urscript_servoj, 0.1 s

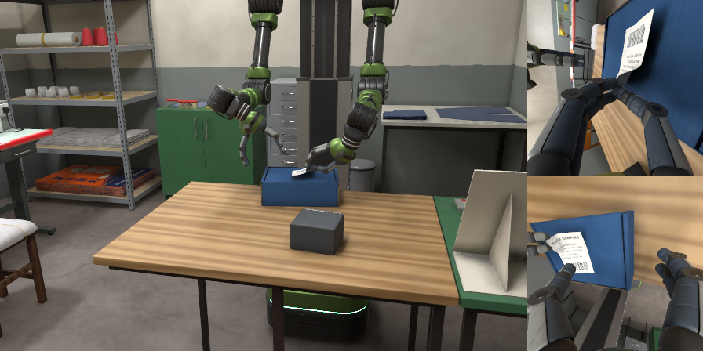R joints 5 16 84 59 -106 92, 544 -131 958, -4 30 -95, 12 -94 -31, 115, tips 0 -66 146, 12 66 146, -12 66 147. L joints -4 19 71 21 -97 -86, 554 28 933, -11 -87 -48, -9 49 -87, 0, tips 0 4 145, 12 -5 145, -12 -4 146. Torso joints 739. Base. Camera 1974 222 1344, -93 -23 -30, -23 97 -2
servoj([0.0943, 0.2713, 1.4680, 1.0330, -1.8474, 1.5981]) # right
rq_move(22) # right
set_thumb([0.000, -0.066, 0.146]) # right
set_index([0.012, 0.066, 0.146]) # right
set_middle([-0.012, 0.066, 0.147]) # right
servoj([-0.0667, 0.3372, 1.2364, 0.3707, -1.6886, -1.5069]) # left
rq_move(255) # left
set_thumb([0.000, 0.004, 0.145]) # left
set_index([0.012, -0.005, 0.145]) # left
set_middle([-0.012, -0.004, 0.146]) # left
set_torso([0.739])
set_base([0.000, 0.000, 0.0000])

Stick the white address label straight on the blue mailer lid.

set_thumb([0.000, -0.067, 0.146]) # right
servoj([-0.0679, 0.3391, 1.2341, 0.3676, -1.6920, -1.4994]) # left
set_thumb([0.000, 0.001, 0.143]) # left
set_index([0.012, -0.004, 0.145]) # left
set_middle([-0.012, 0.000, 0.145]) # left
